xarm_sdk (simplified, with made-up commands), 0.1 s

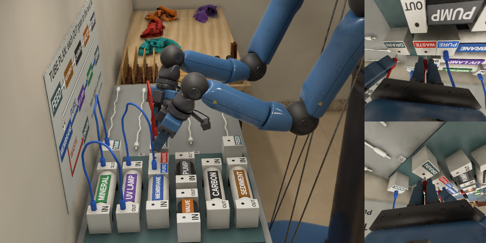R 609 5 123, 31 39 -87, -77 64 1, 13. L 622 103 125, 45 -21 -87, 42 91 0, 13. Base. Camera 770 1288 848, -16 -86 -48, -98 20 -3
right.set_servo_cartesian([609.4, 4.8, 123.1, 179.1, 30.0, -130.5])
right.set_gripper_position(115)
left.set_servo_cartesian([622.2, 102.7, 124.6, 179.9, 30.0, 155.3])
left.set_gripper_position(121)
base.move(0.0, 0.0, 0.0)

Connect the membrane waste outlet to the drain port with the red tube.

right.set_servo_cartesian([609.6, 4.8, 120.7, 179.2, 29.9, -130.5])
right.set_gripper_position(2)
left.set_servo_cartesian([621.7, 101.5, 122.2, 179.9, 29.9, 155.3])
left.set_gripper_position(0)
base.move(-0.1, 0.0, 0.0)
